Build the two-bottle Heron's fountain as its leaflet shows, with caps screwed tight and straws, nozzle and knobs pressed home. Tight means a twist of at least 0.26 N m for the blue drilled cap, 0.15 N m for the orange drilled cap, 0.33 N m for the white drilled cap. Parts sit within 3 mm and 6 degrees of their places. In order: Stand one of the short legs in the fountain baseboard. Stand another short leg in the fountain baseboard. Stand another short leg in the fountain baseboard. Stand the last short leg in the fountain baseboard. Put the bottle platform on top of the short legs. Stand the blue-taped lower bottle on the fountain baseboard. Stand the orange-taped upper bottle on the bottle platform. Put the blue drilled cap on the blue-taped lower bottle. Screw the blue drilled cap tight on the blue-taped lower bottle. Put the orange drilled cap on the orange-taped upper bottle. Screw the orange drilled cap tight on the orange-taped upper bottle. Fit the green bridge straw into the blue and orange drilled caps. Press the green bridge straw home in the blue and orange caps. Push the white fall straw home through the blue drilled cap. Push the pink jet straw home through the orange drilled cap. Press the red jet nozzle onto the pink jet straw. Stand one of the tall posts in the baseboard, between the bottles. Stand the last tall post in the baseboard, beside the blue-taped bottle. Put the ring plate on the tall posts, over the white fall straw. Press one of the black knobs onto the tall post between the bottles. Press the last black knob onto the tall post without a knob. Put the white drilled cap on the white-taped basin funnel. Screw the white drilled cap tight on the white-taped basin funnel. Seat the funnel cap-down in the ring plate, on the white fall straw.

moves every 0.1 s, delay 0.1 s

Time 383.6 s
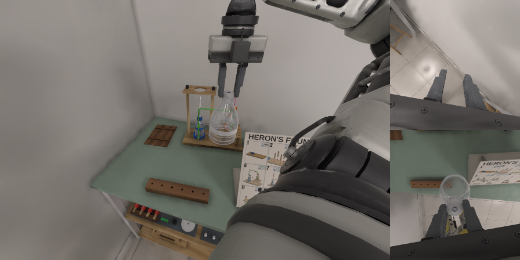C537 R523537336500600500600500503029e589502314 L376551173455588486470500595032e438518121 E455537

B500500493
B500500491
B500500489
B500500487
B500500485
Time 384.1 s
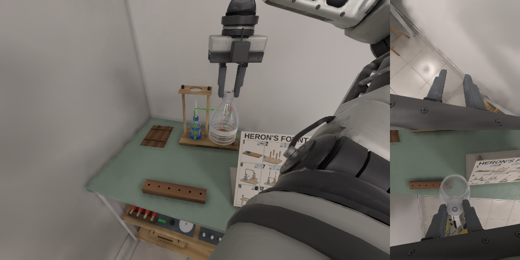C537 R523537336500600500600500503029e588502315 L376551173455588486470500595032e438518121 E455537

B500500484
B500500484
B500500484
B500500484
B500500485
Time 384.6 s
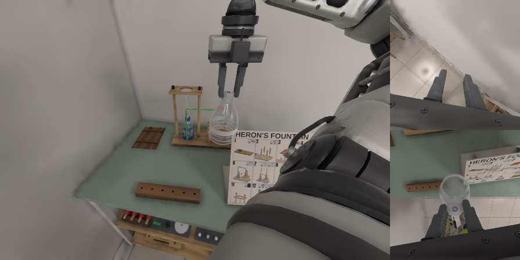C537 R523537336500600500600500503029e588502315 L376551173455588486470500595032e439518120 E455537

B500500486
B500500487
B500500489
B500500491
B500500493
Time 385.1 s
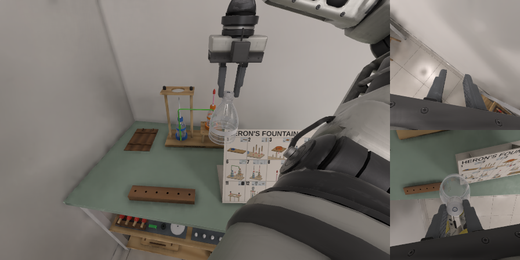C537 R523537336500600500600500503029e588502315 L376551173455588486470500595032e438518121 E455537

hold
B500500499
B500500498
B500500496
B500500493
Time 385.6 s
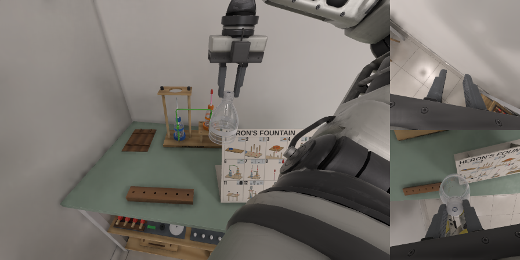C537 R523537336500600500600500503029e589502314 L376551173455588486470500595032e438518121 E455537

B500500490
B500500488
B500500487
B500500486
B500500484
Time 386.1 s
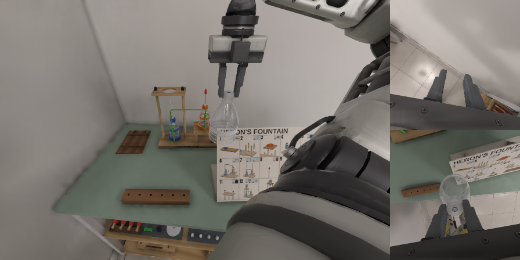C537 R523537336500600500600500503029e588502315 L376551173455588486470500595032e438518120 E455537

B500500483
B500500484
B500500484
B500500485
B500500486
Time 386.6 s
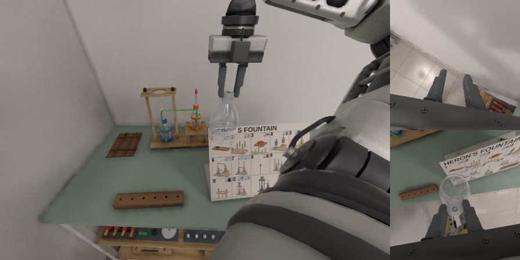C537 R523537336500600500600500503029e588502315 L376551173455588486470500595032e439518120 E455537

B500500487
B500500489
B500500492
B500500494
B500500496
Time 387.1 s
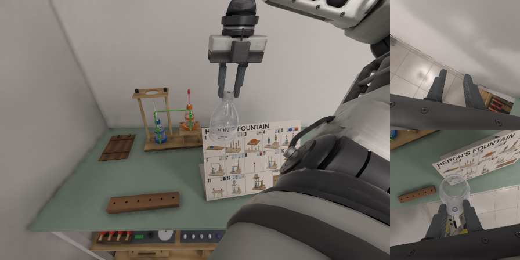C537 R523537336500600500600500503029e588502314 L376551173455588486470500595032e438518121 E455537

hold
B500500497
B500500492
B500500486
B500500482
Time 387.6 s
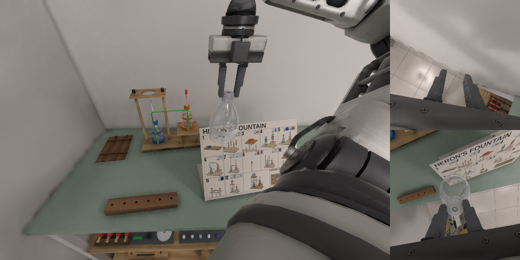C537 R523537336500600500600500503029e588502315 L376551173455588486470500595032e438518120 E455537

B500500478
B500500473
L500500501 B500500468
B500500463
B500500459
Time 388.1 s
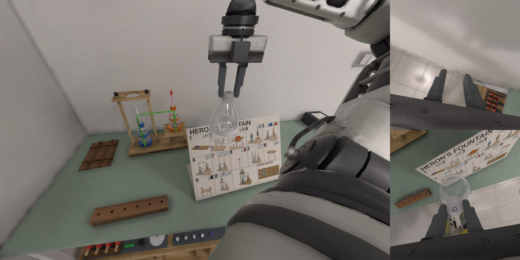C537 R523537336500600500600500503029e587502315 L376551173455588486470500595032e439518120 E455537

R501500500 B500500455
B500500451
B500500447
B500500444
B500500440
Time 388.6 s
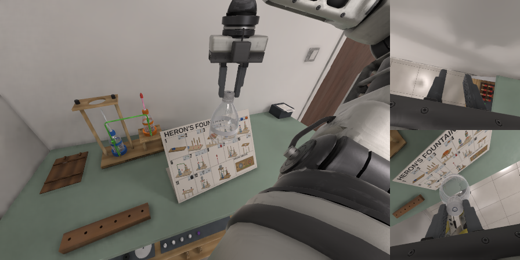C537 R523537336500600500600500503029e587502316 L376551173455588486470500595032e440518119 E455537

B500500437
L500500501 B500500434
B500500431
R500500500500500499500 B500500427
B500500425
